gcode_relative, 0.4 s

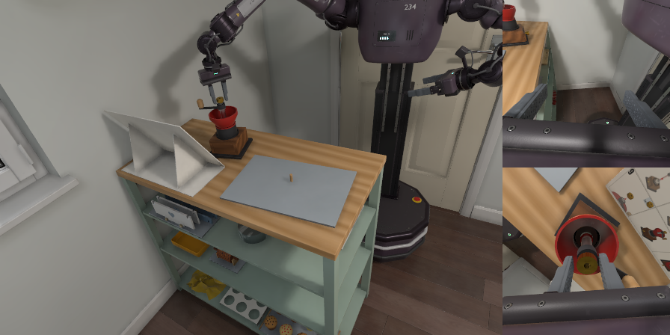R 518 -571 1111, 0 0 -100, 73 -68 0, 36. L 289 103 1088, -31 -88 -36, -95 33 0, 110. Base. Camera 1443 98 1574, -69 -44 -58, -44 89 -15

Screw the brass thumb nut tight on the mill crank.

T1 G91 G1 X-0.2 Y0.0 Z-0.3 A0.0 B0.1 C0.6 S0.0
